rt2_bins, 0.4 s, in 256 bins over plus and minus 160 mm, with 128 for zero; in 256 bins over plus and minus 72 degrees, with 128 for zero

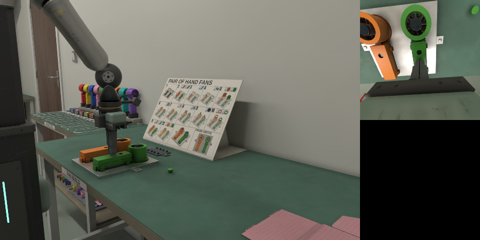R -60 -307 61, 0 0 -100, -100 1 0, 1. Base. Camera -834 82 304, 75 -64 -18, -65 -76 -1

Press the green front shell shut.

0 128 128 125 128 128 128 255 128 128 128
